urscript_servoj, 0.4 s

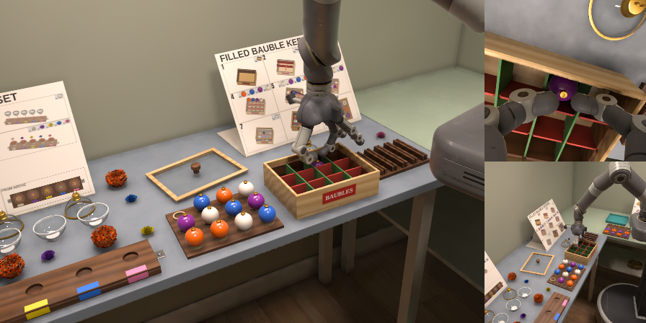R joints -44 51 -46 119 50 46 33, 519 41 860, 0 0 -100, 0 -100 0, 12, tips 0 -19 158, 30 125 157, 0 16 160, -30 124 157. Torso joints 822. Base. Camera -213 811 1455, 70 -51 -49, -62 -78 -7
servoj([-0.7721, 0.8925, -0.8044, 2.0685, 0.8801, 0.7972, 0.5826])
rq_move(234)
set_thumb([0.000, -0.019, 0.158])
set_index([0.030, 0.125, 0.157])
set_middle([0.000, 0.016, 0.160])
set_ring([-0.030, 0.124, 0.157])
set_torso([0.822])
set_base([0.000, 0.000, 0.0000])

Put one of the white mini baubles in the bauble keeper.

servoj([-0.8230, 0.8524, -0.8328, 2.0611, 0.8033, 0.8280, 0.6043])
rq_move(235)
set_middle([0.000, 0.017, 0.160])
set_base([0.000, 0.000, 0.0001])
